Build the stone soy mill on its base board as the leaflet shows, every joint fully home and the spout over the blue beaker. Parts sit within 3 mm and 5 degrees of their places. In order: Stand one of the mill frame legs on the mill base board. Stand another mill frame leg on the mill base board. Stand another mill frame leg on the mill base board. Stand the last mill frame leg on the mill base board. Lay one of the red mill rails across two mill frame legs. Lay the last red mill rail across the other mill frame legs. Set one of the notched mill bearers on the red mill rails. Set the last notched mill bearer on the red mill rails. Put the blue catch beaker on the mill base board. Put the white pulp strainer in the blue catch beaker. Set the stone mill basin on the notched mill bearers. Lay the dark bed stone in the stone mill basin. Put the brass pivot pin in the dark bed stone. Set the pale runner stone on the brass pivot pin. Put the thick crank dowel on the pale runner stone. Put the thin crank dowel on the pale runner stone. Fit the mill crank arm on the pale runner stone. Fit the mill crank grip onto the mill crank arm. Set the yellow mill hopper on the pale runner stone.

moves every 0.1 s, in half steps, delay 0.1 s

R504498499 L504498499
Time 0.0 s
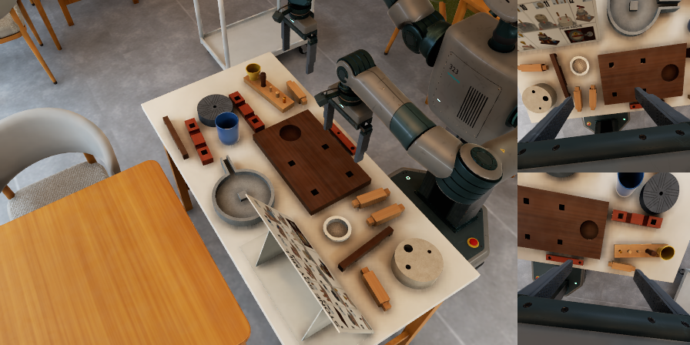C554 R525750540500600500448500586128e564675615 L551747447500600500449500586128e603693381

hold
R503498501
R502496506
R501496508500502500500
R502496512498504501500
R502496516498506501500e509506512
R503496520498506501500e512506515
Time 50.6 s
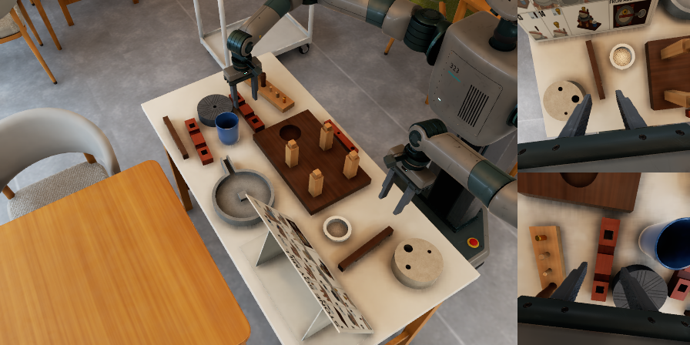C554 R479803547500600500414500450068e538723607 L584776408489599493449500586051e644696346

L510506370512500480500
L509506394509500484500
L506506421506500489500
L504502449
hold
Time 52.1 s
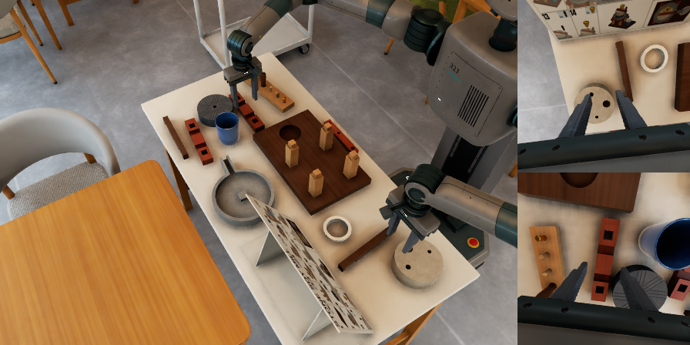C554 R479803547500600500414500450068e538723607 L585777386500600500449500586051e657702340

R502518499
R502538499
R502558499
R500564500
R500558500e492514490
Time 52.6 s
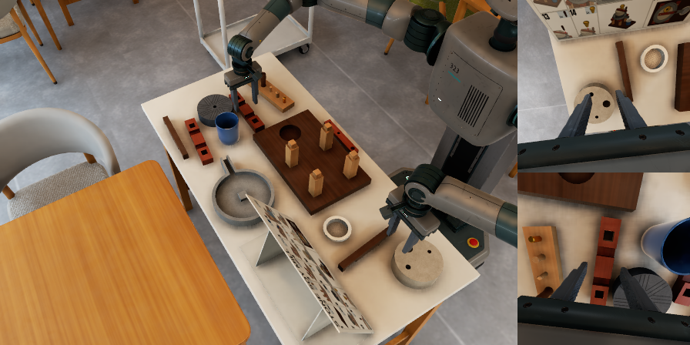C554 R479811547500600500414500450068e537726606 L585777386500600500449500586051e657702340

R503546501e492508490
R502528499
hold
hold
hold
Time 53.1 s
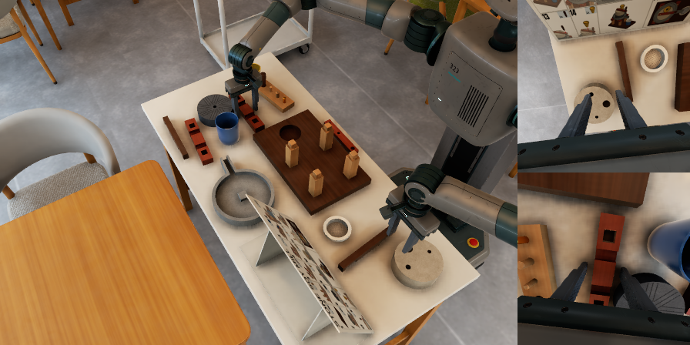C554 R479817547500600500413500450068e537727605 L585777386500600500449500586051e657702340

hold
R503498501500500500460
R503498501500500500460
R503498501500500500460
R502496499500500500490
R502496499500500500490
R502496499500500500490
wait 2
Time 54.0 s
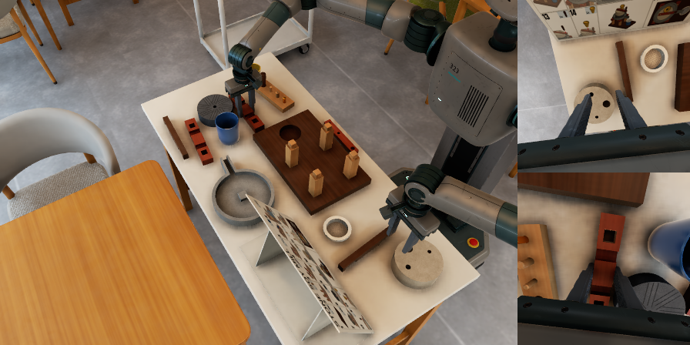C554 R478817547500600500413500450040e537727605 L585777386500600500449500586051e657702340

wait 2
R504470499
R506438498498498501500
R510398492498486501500
R519368482500472500500
R536350465500452500500
R553346448502438499500e497456493 L502500499
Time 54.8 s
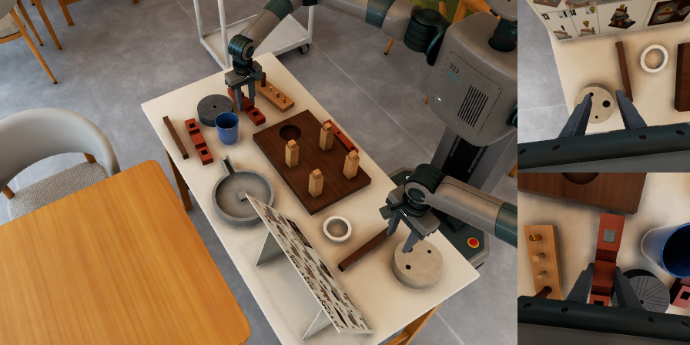C554 R480802545500600499418499442040e538722607 L585777386500600500449500586051e657702340

R572358430502428499500e492454484
R582374419502424499500e486454473
R593394408500422500500e480460465
R598410403500420500500e478462459
R604426396499418498500e471464447
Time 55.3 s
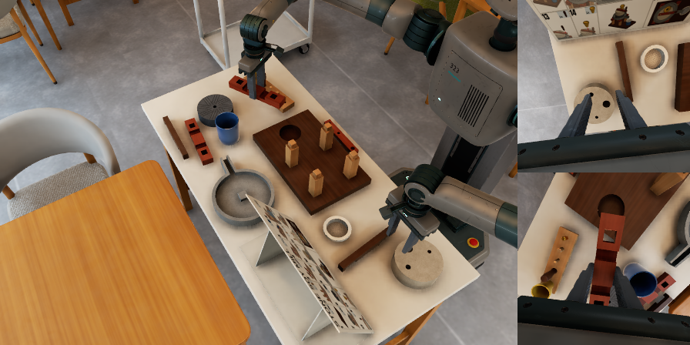C554 R496775529499600500460499408040e537714604 L585777386500600500449500586051e657702340

R607440393501418497500e468462439
R611454387501420497500
R616468383501420497500
R621486379499420498500
R622506378499422498500e456478397
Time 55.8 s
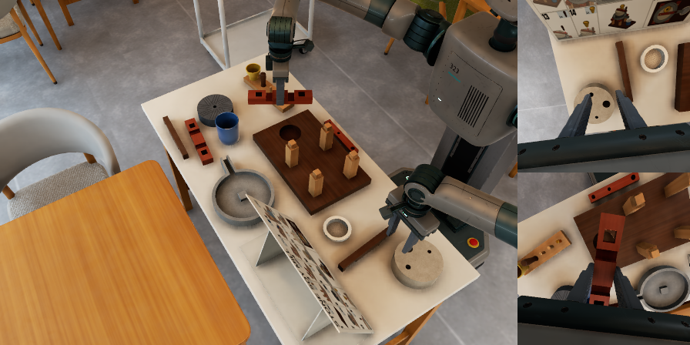C554 R517766507499600500514501401040e530707590 L585777386500600500449500586051e657702340

R612534389499432498500
R593556408499444498500
R566568436499460498500
R540566463497476499500
R520546484497488499500
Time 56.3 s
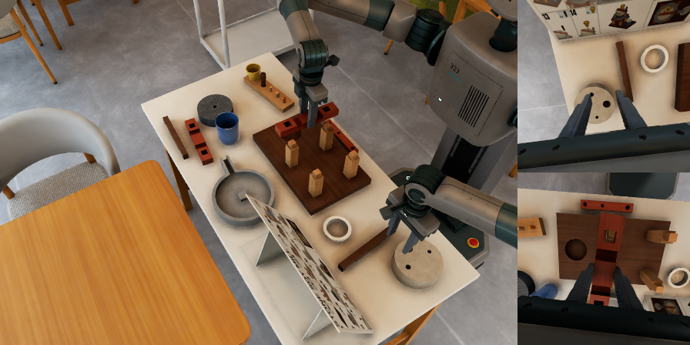C554 R533774490500600501547501412040e523708574 L585777386500600500449500586051e657702340

R509524495
R506508498
hold
hold
hold
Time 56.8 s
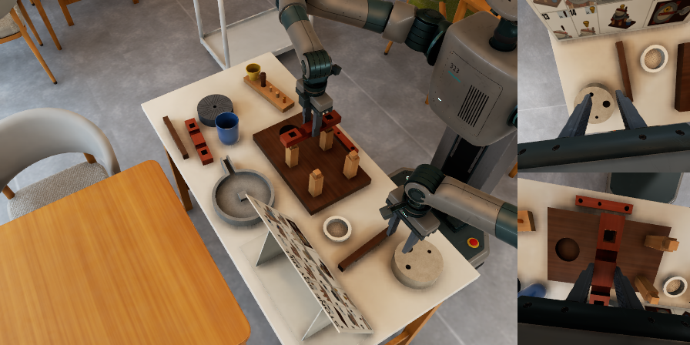C554 R534779489500600500550500414040e523710573 L585777386500600500449500586051e657702340

hold
hold
R501498502
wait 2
R501502502
R503506501
R503510503
R503512501
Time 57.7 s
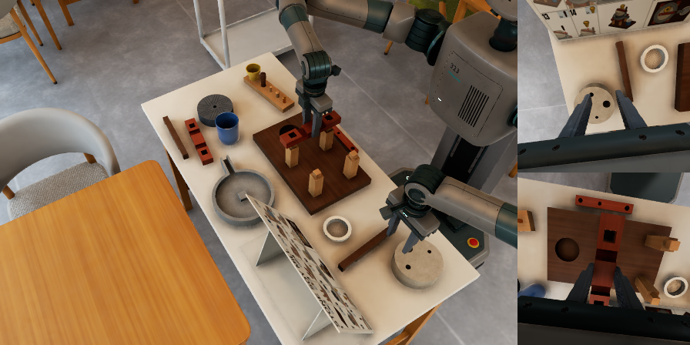C554 R534780489500600500550500414040e523710573 L585777386500600500449500586051e657702340

R503512501
R503514501
R503514501
R503514501
R503512501
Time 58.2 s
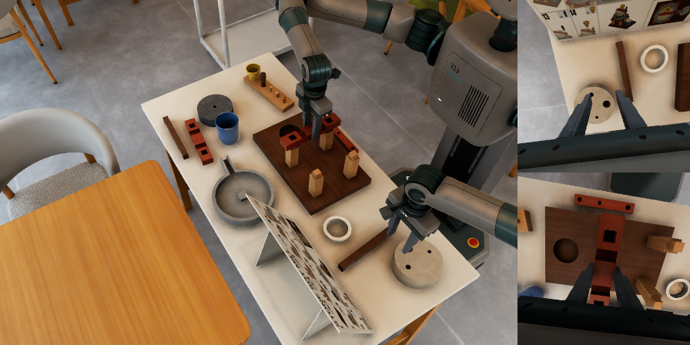C554 R534783489500600500550500414040e523712573 L585777386500600500449500586051e657702340

R503512501
R500514500
R500514500
R500514500
R503508501
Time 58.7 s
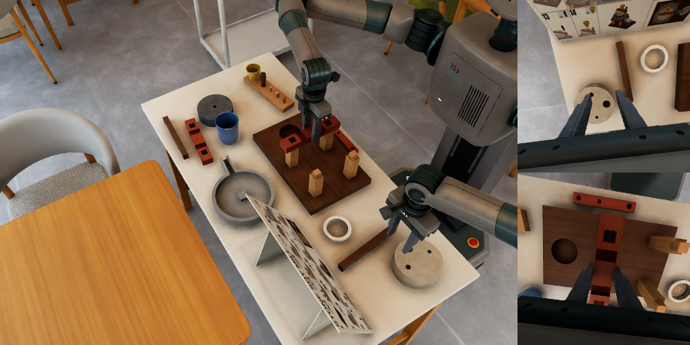C554 R534786489500600500550500414040e522714573 L585777386500600500449500586051e657702340

hold
hold
R503502501500500500510 L509484486
R503498501500500500518 L522470468
L541466435
R502490499e502490499 L559474409e593504479
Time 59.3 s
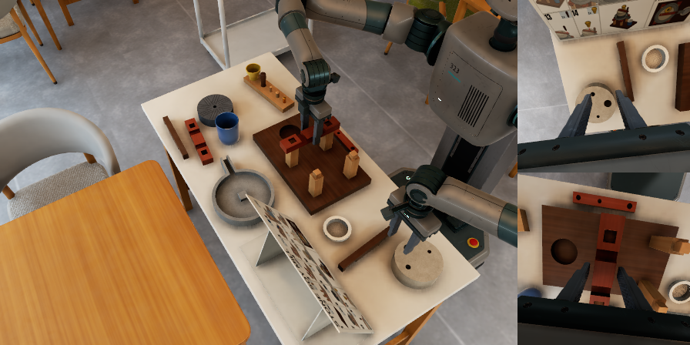C554 R534787489500600500550500414058e522714573 L587774382500600500449500586051e661702339

R503472501 L571488385e609518477
R497450499500496500500 L580500373e614528480
R479430489500482500500 L580510369e614532484
R457422476500464500504 L581514370
R434436461500446500500 L573516384
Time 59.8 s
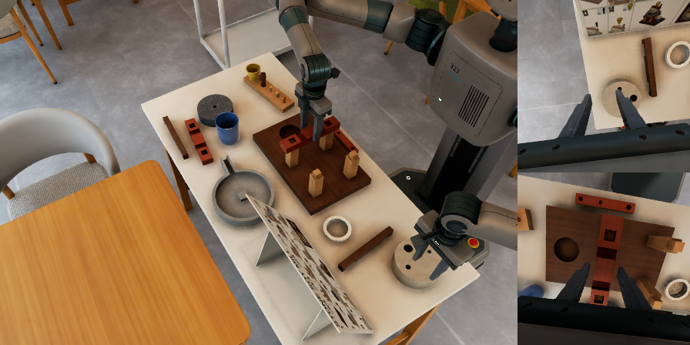C554 R533779488500600500554500416058e523709572 L600774360499600501449499586051e685707335

R417454452500432500507 L566516398
R410474449500426500500 L550514419
R408488450500422500500 L538512438
R409496452501422502500 L524506463
R410500451499422503503
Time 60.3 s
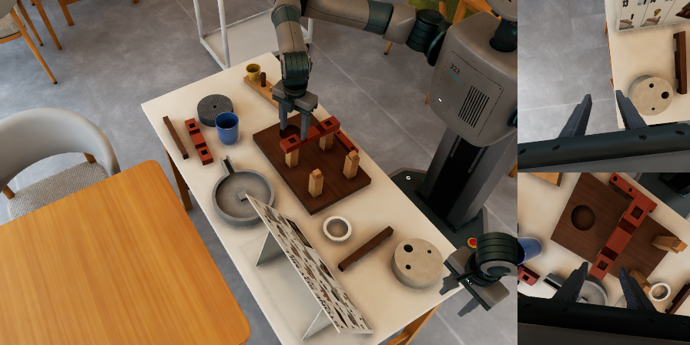C554 R516772479501600500586499449065e521709562 L611777342499600501449499586051e697712335

R411506453499422503500e489512438
R411512453499422503500e490512435
R410520451499422503500e491512426
R410528451501424502500e492520424
R416536453501428502500
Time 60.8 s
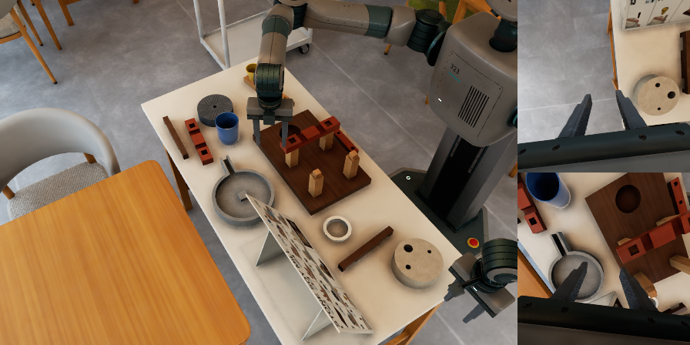C554 R498774469501600500600499501068e519711550 L612777341500600500449500586051e698712335

R425544460499436503500
R444548470499448503500
R461550481499462503500
R477536492499476503500
hold
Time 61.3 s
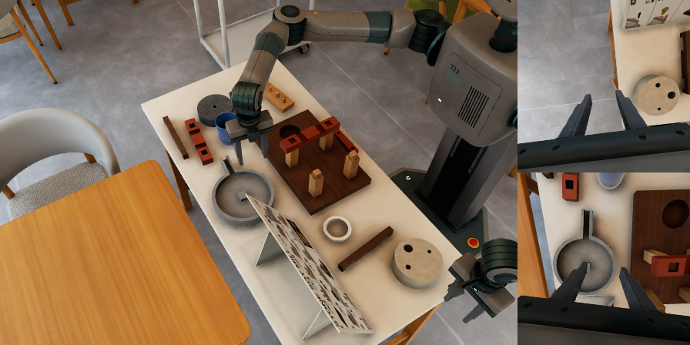C554 R485783461500600500592499539068e518717540 L612777341500600500449500586051e698712335

hold
hold
hold
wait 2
L500496504
hold
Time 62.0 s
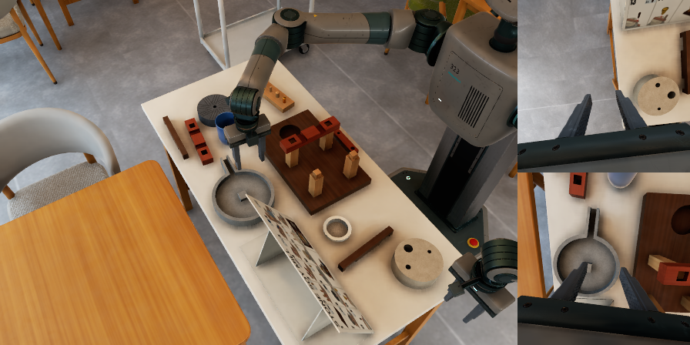C554 R485784461500600500591500541068e518717540 L612777341500600500449500586051e698712335

hold
hold
hold
B501497500
B503489499
R500500504 B507477499
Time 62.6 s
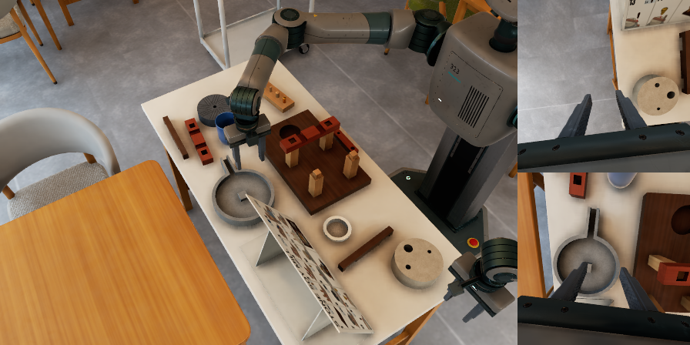C554 R484784461500600500591500541068e516717541 L612777341499600500449499586051e696712336

B510464498
B513453498
B516445497
B518440497
B518437497
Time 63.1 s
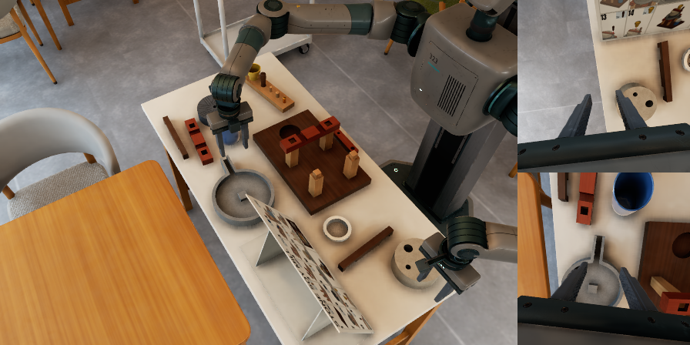C554 R467785480500600500592500540068e498717561 L593777358499600500450500586051e676712353

B517438497
B517441497
B515446497
B513454497
B510464497
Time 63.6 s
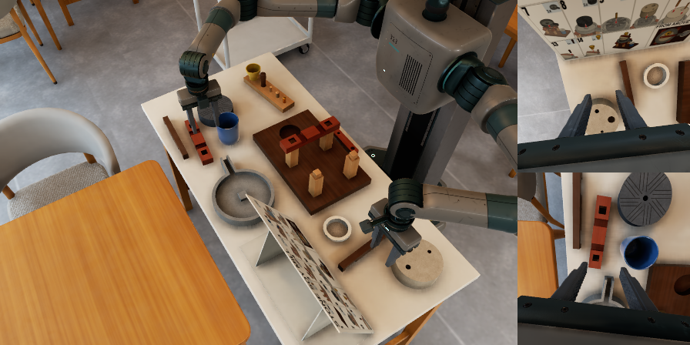C554 R443785504500600500592500539068e476717584 L568777381500600500450500587051e652712374

L504500499500500500500 B507476498
B503488500
L506500498
hold
hold
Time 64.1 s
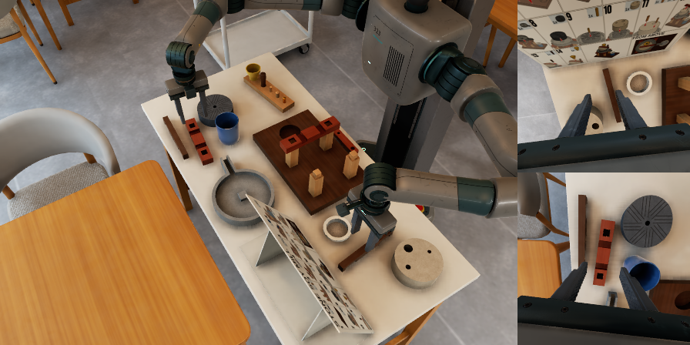C554 R437784510500600500592500539068e472717589 L562777387500600500451500587051e647712379

hold
hold
hold
hold
hold
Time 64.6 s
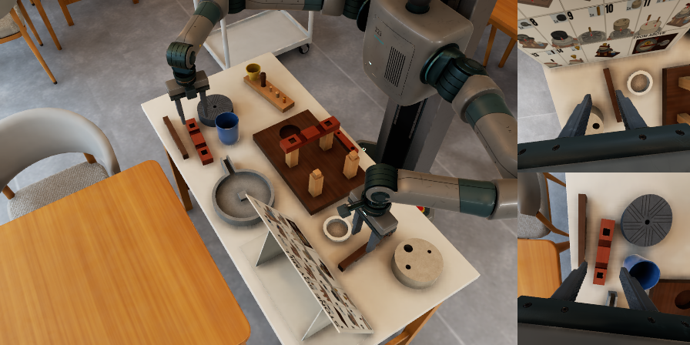C554 R437785511500600500592500539068e472717589 L562777387500600500451500587051e647712379

R498522505
R495548508
R493576509
R495588508
R498582505
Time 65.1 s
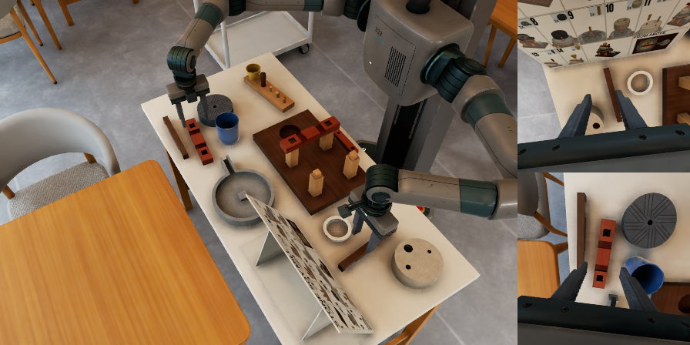C554 R436794511500600500592500539068e471722589 L562777387500600500451500587051e647712379

R501568504
R501542502
hold
R501506502
hold
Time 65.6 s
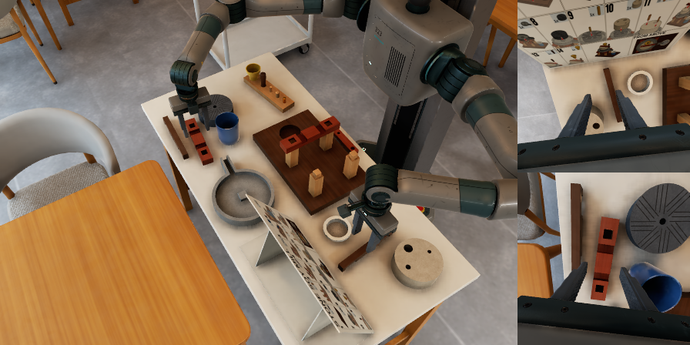C554 R436803511500600500592500539068e471727589 L562777387500600500451500587051e647712379

hold
hold
R501518502
R501540502
R501560502
R499566503
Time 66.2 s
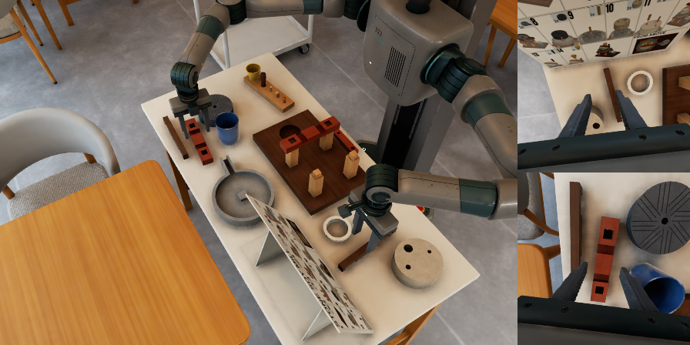C554 R436808511500600500592500539068e471730588 L562777387500600500451500587051e647712379

R501560502
R501548504
R501528502
R501514504
hold
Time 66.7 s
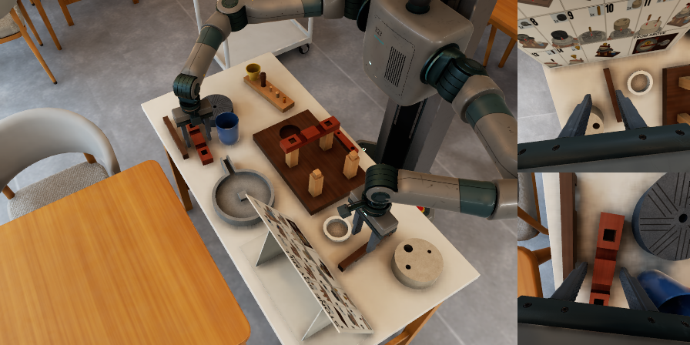C554 R436817512500600500592500539068e472734588 L562777387500600500451500587051e647712379

hold
hold
R501498502500502500460
R501498502500502500460
R501498502500500500460
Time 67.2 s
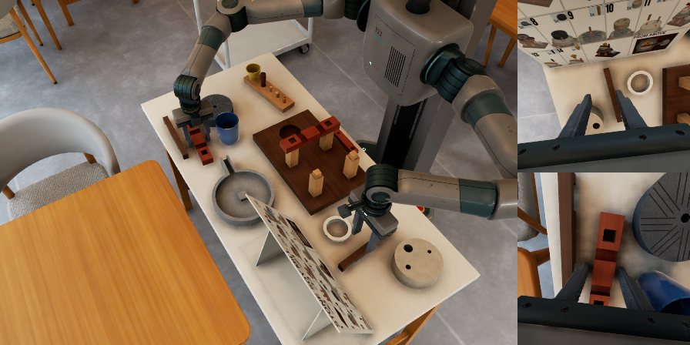C554 R436817512500600500592500539039e472735588 L562777387500600500451500587051e647712379

R501498502500500500490
R501498502500500500490
R501498502500500500490
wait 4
R503472501
R503444501
R504404499
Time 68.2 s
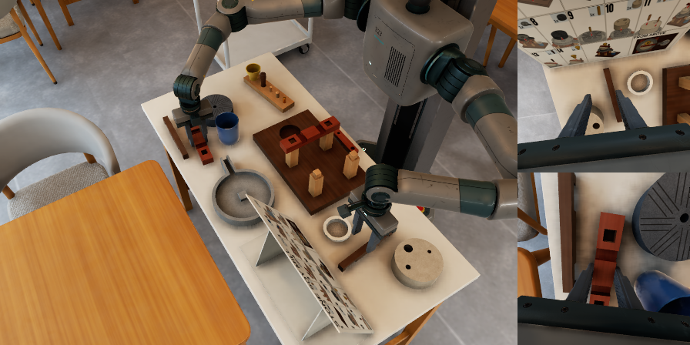C554 R436815511500600500592500539040e472733588 L562777387500600500451500587051e647712379

R512376498500502500500
R527356492500510500500e500424500
R549348481500520500500e502416495
R574354469500532500500
R598368458499540498500
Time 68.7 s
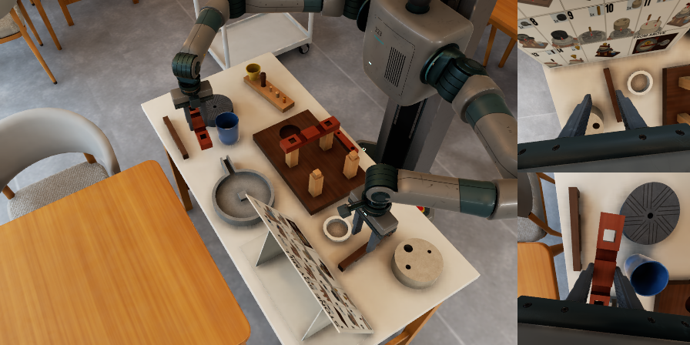C554 R442788509499600500595501530040e472719589 L562777387500600500451500587051e647712379

R617388449501546497500
R630404444501548497500
R640422440502552499500
R647432435500554500500
R650444434500556500500
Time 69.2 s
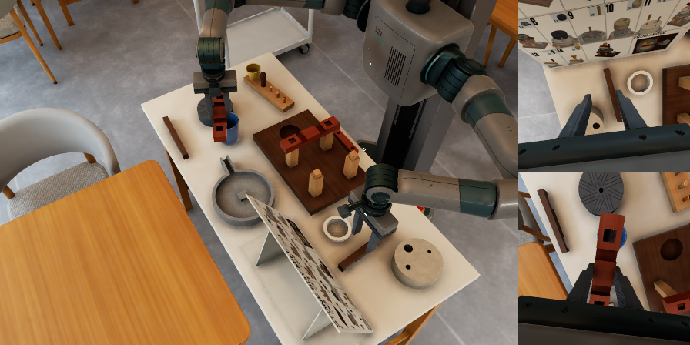C554 R466769497499600500600501497040e473707582 L562777387500600500451500587051e647712379

R654454432499558498500e519452426
R657462433499558498500
R658468433499558498500
R660474432499558498500
R660480430499558498500
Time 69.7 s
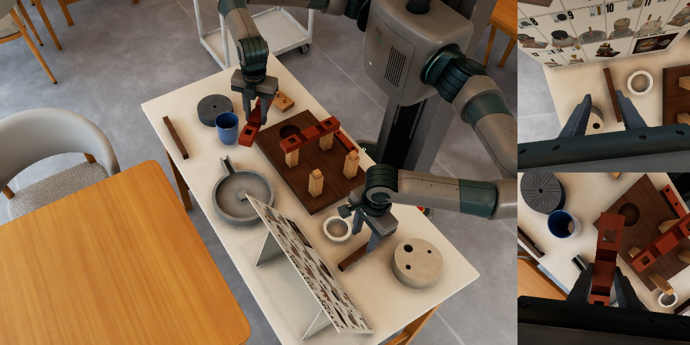C554 R497762483500600501591501459040e478697566 L562777387500600500451500587051e647712379

R660486430500558500500
R660494430498556501500
R658502431498554501500
R658512433497552499500
R655526434499548498500
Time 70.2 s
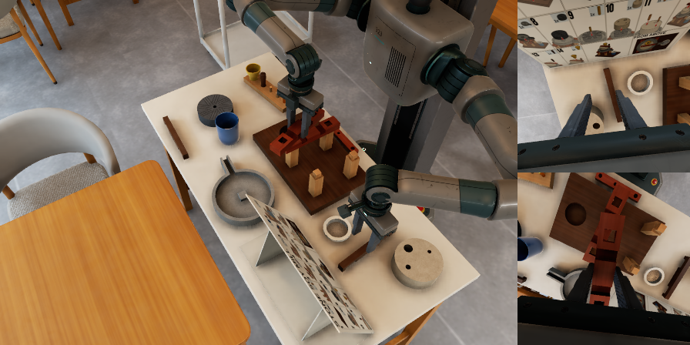C554 R528761469499600501569501428040e489690543 L562777387500600500451500587051e647712379

R645544438499544498500
R620566450499534498500
R589580464497526499500e543528423
R552580480
R525570493
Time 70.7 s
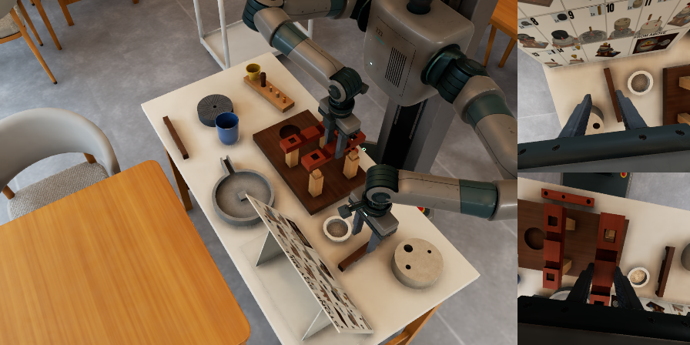C554 R551775459500600501550501413040e499693525 L562777387500600500451500587051e647712379

R510546498
hold
R503506501500500500500
hold
hold
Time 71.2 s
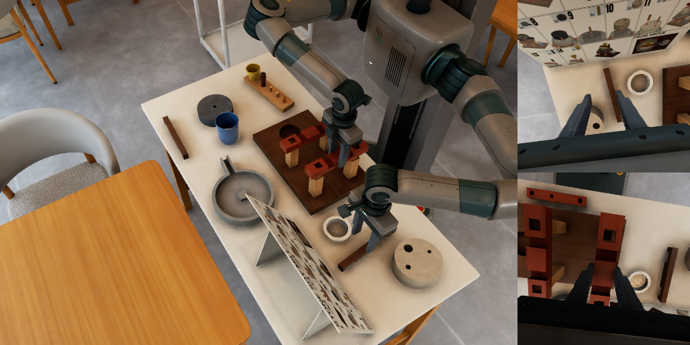C554 R552780458500600500550500413040e500696523 L562777387500600500451500587051e647712379

hold
R500500504
R500506504
R498510505
R500512504
R500512504
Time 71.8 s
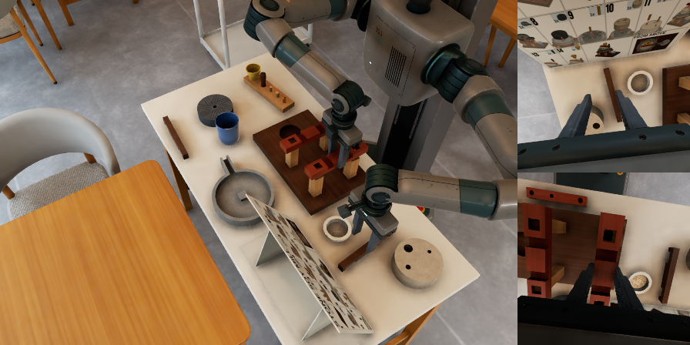C554 R551781458500600500550500413040e499697523 L562777387500600500451500587051e647712379

R501512504
R501514504
R501514504
R501514504
R501512502
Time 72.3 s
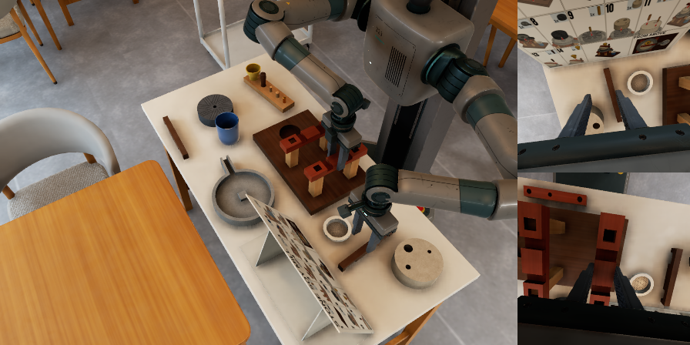C554 R552784459500600501550500413040e499698523 L562777387500600500451500587051e647712379

R501512502
R501512502
R501512502
hold
R501504502498502501500
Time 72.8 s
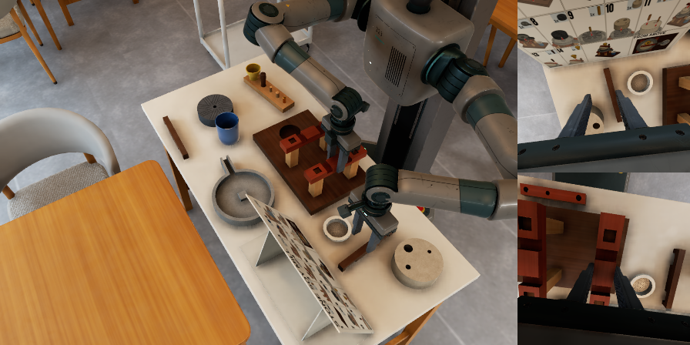C554 R552787459500600500550500413040e499700522 L562777387500600500451500587051e647712379

hold
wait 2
R501502502500500500510 L517510521500498500500
R501500502500500500518 L532526539500496500497
L548556559501490502500
R501492504 L554582567501486502500
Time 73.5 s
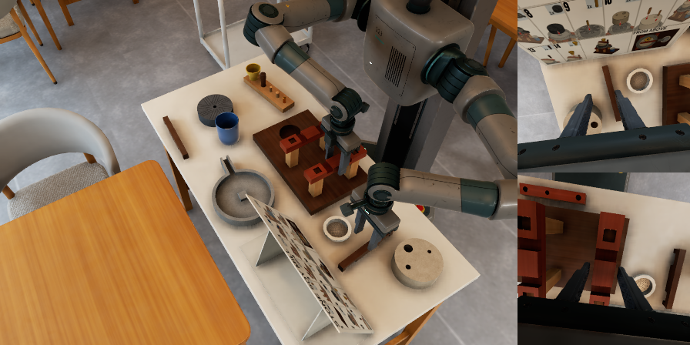C554 R552787459501600501550500413058e499700522 L565781392500600500449500586048e650714379

R501474504 L546602559500486500500
R498452505 L533606547500486500500
R483428517 L520594529502490499500
R464416535 L511576517502492499500
R438424567 L506546510
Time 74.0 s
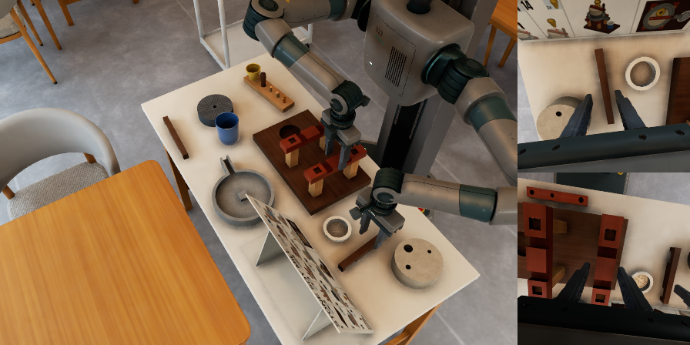C554 R550778460500600500549500413058e498695526 L572800400500600500442500581048e653721379

R413442591 L502522506
R395466611
R385482619
R383494620
R383500620
